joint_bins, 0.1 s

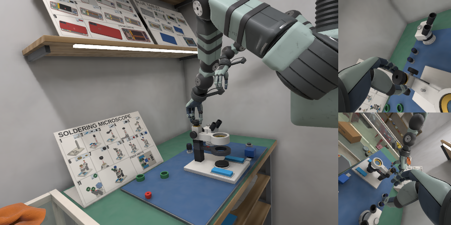R joints 155 38 14 97 6 -60 -93, 471 -237 344, -1 0 -100, 9 100 0, 42, tips 13 12 104, 20 67 105, 6 67 105, -8 34 55. L joints 136 -2 40 107 26 5 -6, 505 -21 221, -1 0 -100, -93 37 1, 43, tips 12 -11 105, 19 -67 105, 5 -67 106, -8 -34 55. Torso joints 779. Base. Camera 41 677 420, 65 -74 -18, -76 -65 -11

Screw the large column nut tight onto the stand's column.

128 128 128 128 128 128 128 133 128 128 128 128 128 128 128 128 128 128 128 128 128 121 132 124 144 122 155 137 128 128 128 128 128 128 128 128 128 128 128 128 128 128 128 128
